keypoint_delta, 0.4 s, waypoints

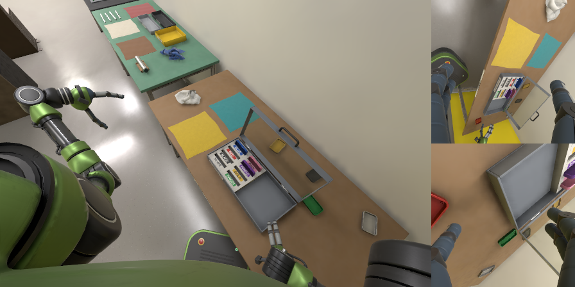R 249 818 49, 23 76 61, -27 -55 79, 117, tips 0 -68 145, 12 66 146, -12 66 146. L -447 567 520, 50 84 21, 53 -49 69, 126, tips 0 75 145, 12 -74 147, -12 -74 147. Base. Camera 1774, 0 85 53, 100 0 0

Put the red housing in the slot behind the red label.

R527522468523490452439581440t500500500 L500500500 B500500500
